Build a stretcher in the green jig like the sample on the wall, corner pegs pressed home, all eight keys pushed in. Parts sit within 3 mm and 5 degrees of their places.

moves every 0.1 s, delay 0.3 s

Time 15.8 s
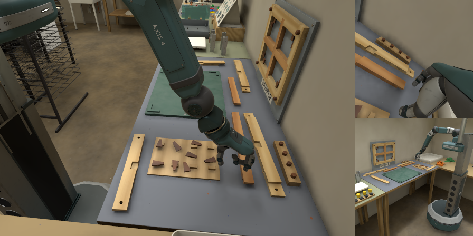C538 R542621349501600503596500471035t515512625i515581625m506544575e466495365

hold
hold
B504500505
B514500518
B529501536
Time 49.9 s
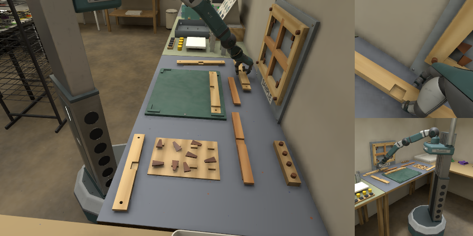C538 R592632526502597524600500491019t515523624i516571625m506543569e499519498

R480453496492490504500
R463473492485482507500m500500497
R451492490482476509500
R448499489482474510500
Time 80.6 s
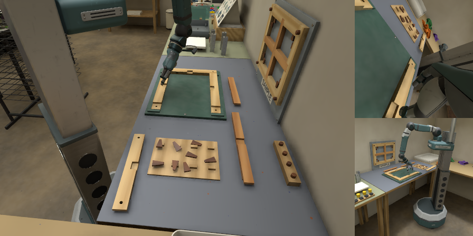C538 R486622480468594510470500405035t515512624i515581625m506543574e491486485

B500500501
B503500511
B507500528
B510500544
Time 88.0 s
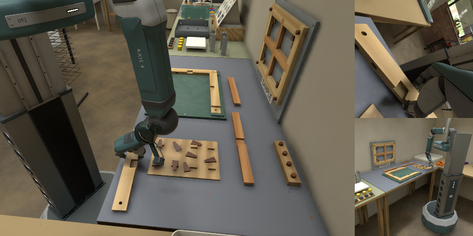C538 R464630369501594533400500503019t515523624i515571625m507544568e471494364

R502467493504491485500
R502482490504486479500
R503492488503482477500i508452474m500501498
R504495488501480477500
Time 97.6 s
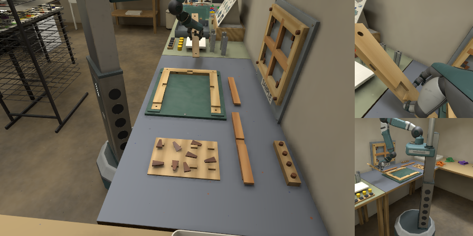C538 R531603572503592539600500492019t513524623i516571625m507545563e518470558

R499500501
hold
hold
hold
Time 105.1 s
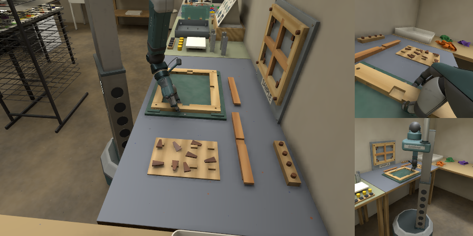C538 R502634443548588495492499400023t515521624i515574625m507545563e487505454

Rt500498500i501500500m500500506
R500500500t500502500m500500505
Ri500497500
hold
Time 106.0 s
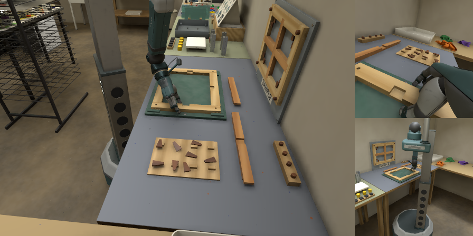C538 R502634443548588495493499400035t515512624i515581625m507544574e487505454

R503450502499497501500t501513499i501488498m500500499
R513452509497491504500t500502500i500499500m500500501
R527467518494481508500t501513499i502486498m500500499
R536482524492474511500t500496501i500505501m500500501
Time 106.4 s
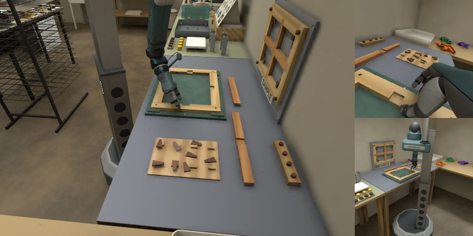C538 R503623443547588496494498400030t515516624i515578625m507544574e488491453

R540489526491472512500
R540492527490472511500
R540492528489472510500
R540492529488471510500
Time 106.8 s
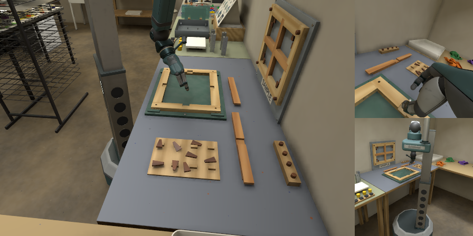C538 R513610450536593499523491403020t516523624i516571625m507544574e499479460

R540493529488472510500t500499500
R540493529488472509500
R539493531487472508500
R539492532486472508500
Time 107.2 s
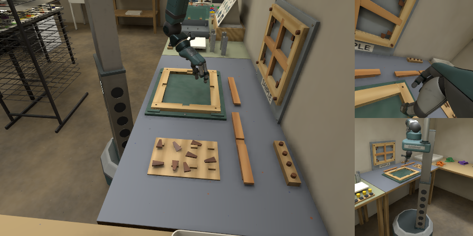C538 R529607460520598495563483424027t515518625i515576625m507544574e511474473

R540492532486472507500
R540493533486473507500
R540493533485473506500
R540493533484473506500
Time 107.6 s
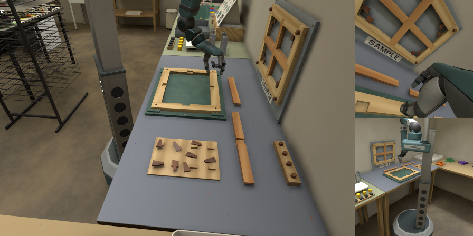C538 R546604472512598483590482459027t515518625i515576625m507544574e520469486

R540493534483473505500
R539493534483473504500
R537494533484475504500
R533494529486479503500
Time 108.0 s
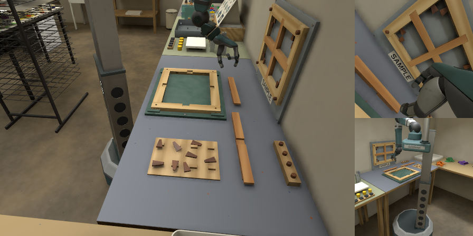C538 R563601483512593465599487502027t515518625i515576625m507544574e526466500

R525495522489484501500
R515497513493490500500
R506499506
hold
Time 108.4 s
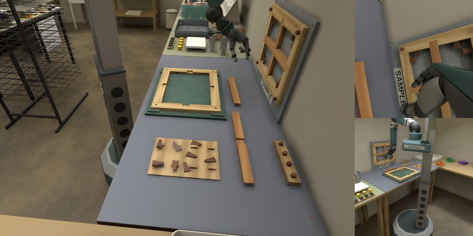C538 R579598495522584451593498537027t515518625i515576625m507544574e529465510

hold
hold
hold
hold
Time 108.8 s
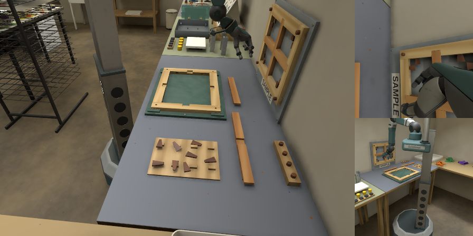C538 R581598497525582449590499543027t515518625i515576625m507544574e529465511

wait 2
B498500496
B494500486
R499500500 B489500470
R498500498 B483501453
B477501438
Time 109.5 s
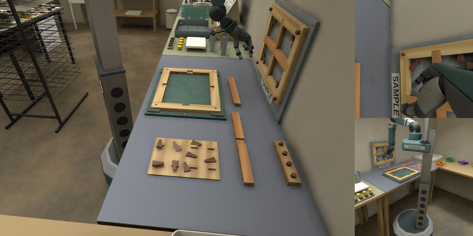C538 R581598495524582449591499542027t515518625i515576625m507544574e528465510

B473502427
R499499499 B471503418
B470503414
B470503415
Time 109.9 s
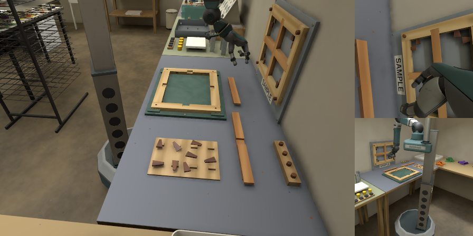C538 R567598471517582446596499529027t515518625i515576625m507544574e517466494

B471503420
B474503427
B478503439
R501500501 B483502453
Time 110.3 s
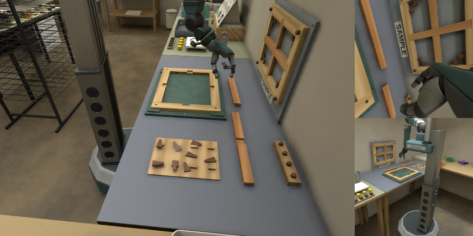C538 R540598439504582443600499506027t515518625i515576625m507544574e497466472

B488502471
R501500501 B494502487
R501500501
hold
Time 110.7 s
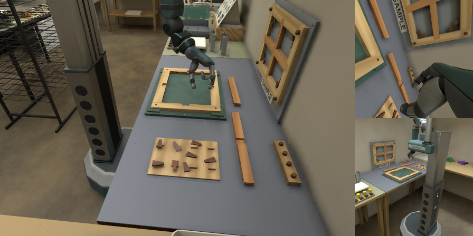C538 R521598422496582443600499492027t515517625i515576625m507544574e482465460

hold
hold
hold
hold
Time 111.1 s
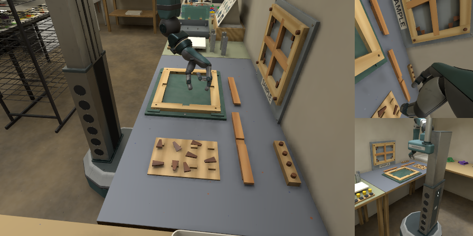C538 R520598421496582443600499492027t515517625i515576625m507544574e482465460

hold
R500502500 B500500500
R500507500e500507500
R500514500e500514500
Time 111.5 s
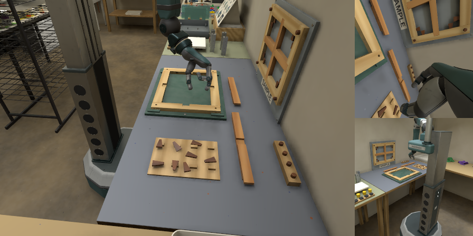C538 R520598422496582443600499492027t515517625i515576625m507544574e482465460

R500521500e500521500
R500526500e501526499
R500524500e501524499
R500518500e500519500
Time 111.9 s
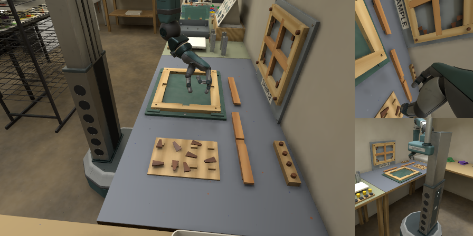C538 R520602421496582443600499492027t515517625i515576625m507544574e482469460

R500518500e500519500
R500519500e500519500
R500517500e500517500
R500516500e500516500
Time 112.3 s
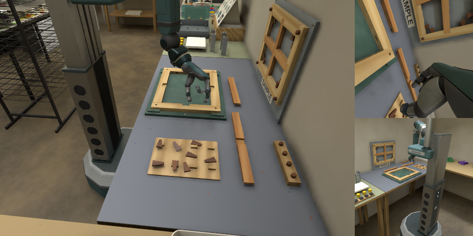C538 R520613422496582443600499492027t515517625i515576625m507544574e482481460

R500515500e500515500
R500513500e499514501
R500508500e498509501
hold
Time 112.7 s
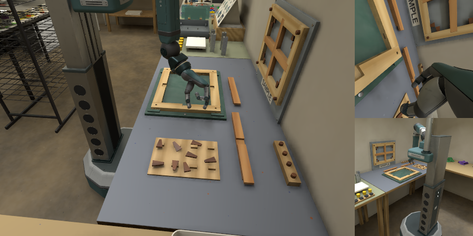C538 R520620421496582443600499492027t515517625i515576625m507544574e482488460

hold
hold
hold
R512503489
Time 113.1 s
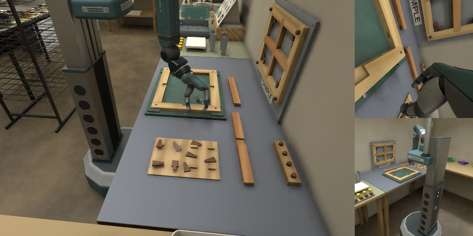C538 R520622421496582443600499492027t515517625i515576625m507544574e482490460

R525504478
R537506468
R544507462
R546507460
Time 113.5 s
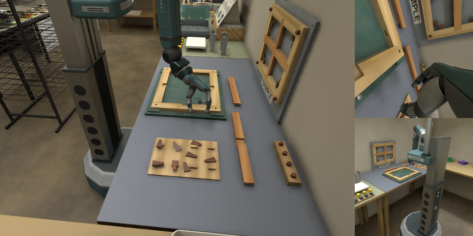C538 R525623417496582443600499492028t515517625i515576625m507544574e482492460

R547507460500500500500
R546507460
R544507462500500500500
R536505470
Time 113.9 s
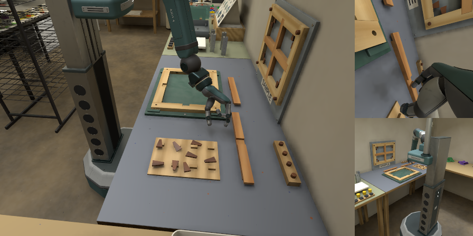C538 R543626399495582444600500491028t515517625i515576625m507544574e483505458

R526503480
R514501490
hold
hold
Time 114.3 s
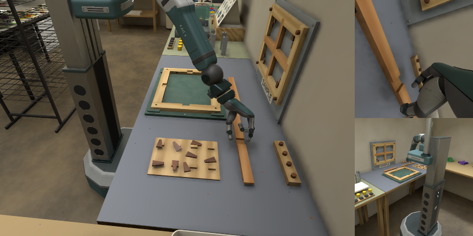C538 R558629385494583444600501491028t515517625i515576625m507544574e483524458

hold
R500500500
R500502500
R500510500
R500518500
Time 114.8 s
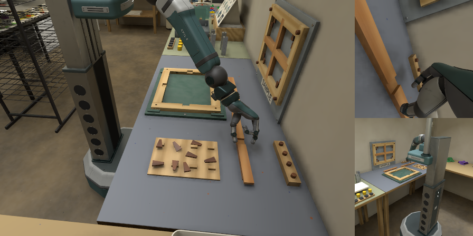C538 R559629385495582444600500491028t515517625i515576625m507544574e482526459

R499521500
R499517500
R500510500
hold
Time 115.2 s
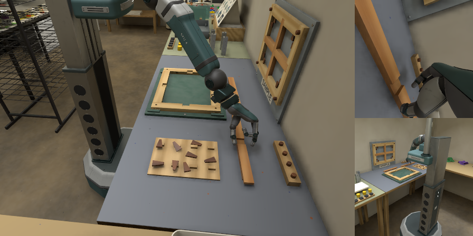C538 R559634385495582444600500491028t515517625i515576625m507544574e481535460

hold
hold
hold
hold
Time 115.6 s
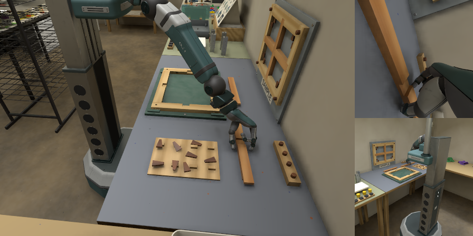C538 R559637385495582444600500491028t515517625i515576625m507544574e480539461

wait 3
Rt500506500i500495500
hold
Ri500495500
Rt500505500i500495500
Rt500504500i500495500
Rt500504500i500495500
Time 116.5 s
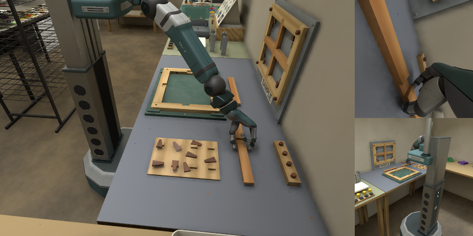C538 R559637385495582443600500491020t515523625i515572625m507544574e480539461

Rt500499500i500495500
Rt501509498i501491498m500500499
Rt503528490i504473490m500500497
Rt505545478i507460478
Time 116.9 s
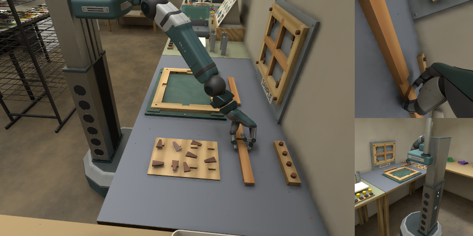C538 R559637385495582443600500491016t515525625i515568626m507544574e480539461

R501492500t506548474i508457474m500500497
R501479500i508456473m500500497
R500467500m500500497
R499459500501501500500t506545475m500500497
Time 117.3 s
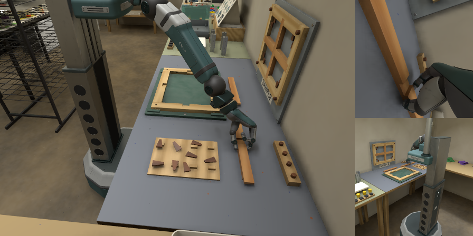C538 R559636385495582444600500491012t515528624i516566625m507544571e480537460

R493463512503501500500t506544476i509454472m500500497
R482476533506502500500
R474488550508502501500i509453472m500500497
R470493556508502501500
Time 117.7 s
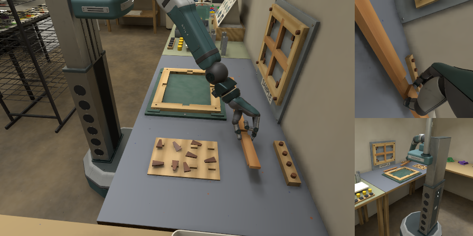C538 R558622386495583445600500491011t515530623i516567625m507544568e484516458

R469496556509502501500m500500497
R469497557509502502500
R469497557509502502500
R470497557509502502500m500501499
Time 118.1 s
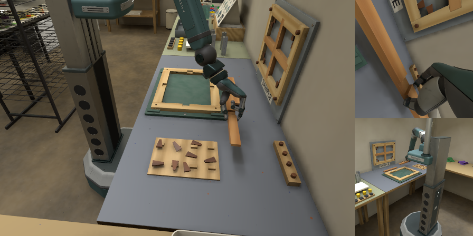C538 R547618409493589454599501488011t515530623i515567625m507544565e485494463

R470497557509501503500
R470497558509501503500
R471497558508501503500
R471498558508500503500
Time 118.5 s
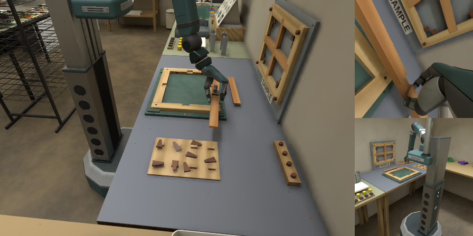C538 R534616434491593466599505486011t515530623i515567625m507545563e486481470

R471498558508499503500
R471498557507498504500
R475498550506498503500
R481499539505499503500
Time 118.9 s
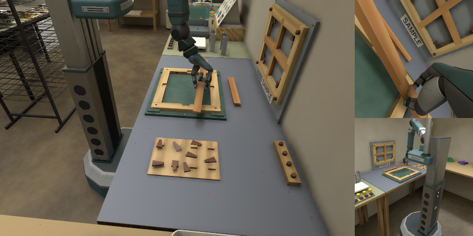C538 R522615459488596476599510487011t515530623i515567625m507545563e487474478

R489499525504499502500
R496500512
R500500504
hold
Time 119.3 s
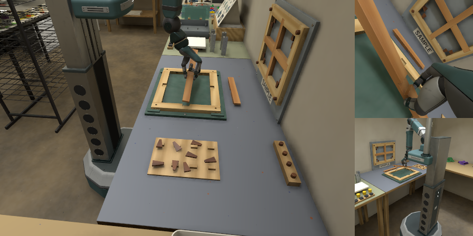C538 R514614475485597482599514490011t515530623i515567625m507545563e489470486

hold
hold
R498511505499497499500
R496521508497494498500
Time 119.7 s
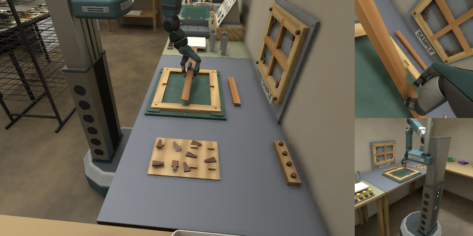C538 R514614476484597483599514490011t515530623i515567625m507545563e489470486

R496521507
R499515504499498499500
R501509501
R502504501
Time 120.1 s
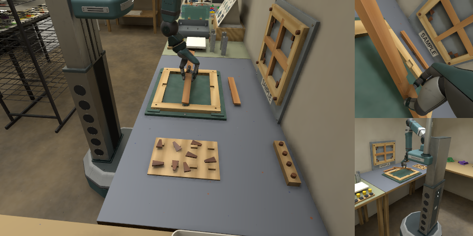C538 R513621478487597479599512495011t515530623i515567625m507545563e492477486

R502506501
R501511501501501500500
R500515501
R500516501502502501500
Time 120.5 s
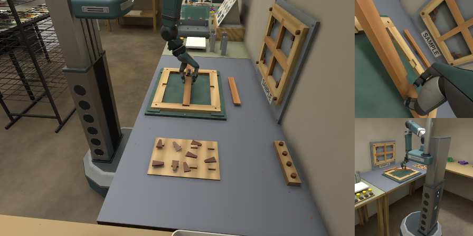C538 R513624479487597479599512496011t515530623i515567625m507545563e494481486

R500515501
R499512500501501500500
R500508500
R500505501
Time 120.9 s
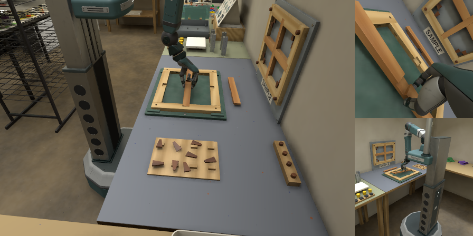C538 R513631479486597481599513494011t515530623i515567625m507545563e496487485

hold
R501501501501501500500
hold
R501501501500500499500
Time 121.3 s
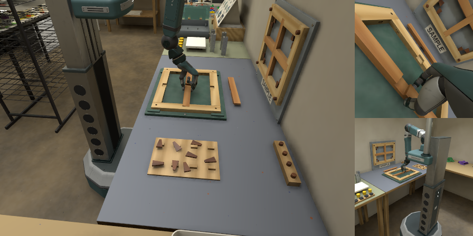C538 R513633479486597481599513493011t515530623i515567625m507545563e497490485

R500502501499499496500
R499503501497500493500
R498502501497500491500
R498502501497500491500
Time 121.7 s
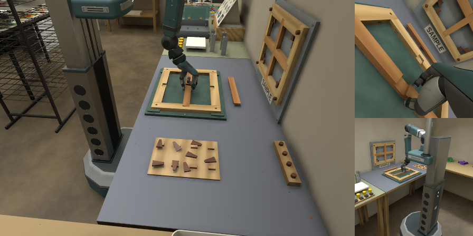C538 R513634479488597481599510492011t515530623i515567625m507545563e497491485

R498502501
R499501501
R499501501500500500500
hold
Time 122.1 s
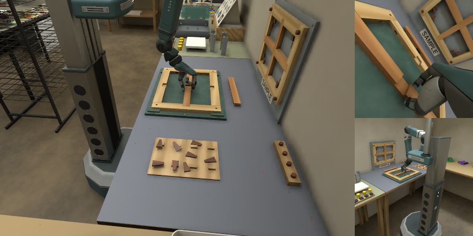C538 R513634479499597477600499492011t515530623i515567625m507545563e498495484

Rt506543477
Rt504534485i507462482
Rt501512496i502486496
Rt500499500i500501500
Rt500497500i500503500
Rt500496500i500505500
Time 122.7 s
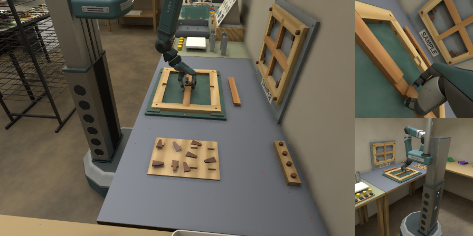C538 R513634479500597477600498492012t515529624i515567625m507545563e498496484

Rt500487500i500510500m500499505
Rt500489501i500510500m500499506
Rt500493501i500504500m500500506
Ri500499500m499500506
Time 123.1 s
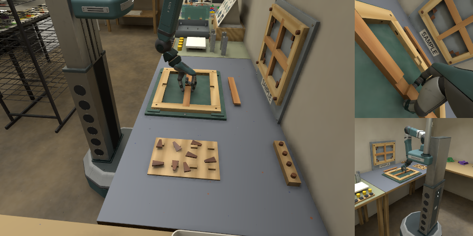C538 R513634479499597477600499492018t515526624i515572625m507545563e498496484

Ri500497500m499500505
Rm500499504
hold
hold
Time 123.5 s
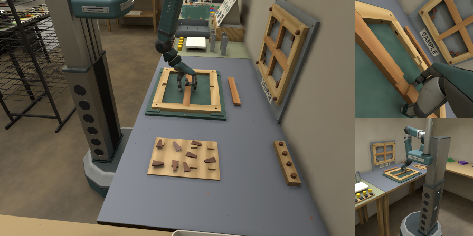C538 R513634479499597477600499492029t515517625i515577625m506544572e498496484

R500488500m500500501
R503475500
R513470499
R526474499501499500500
R542484498502499500500
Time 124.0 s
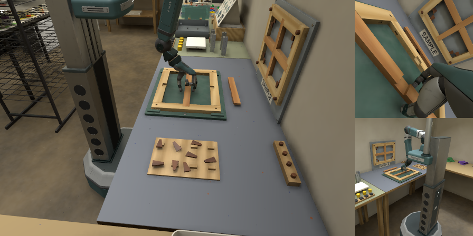C538 R513631479499597477600499492028t515517625i515577625m506543574e497490485

R554494498502499501500
R559499498503499501500
R559500498
R558500498503500500500
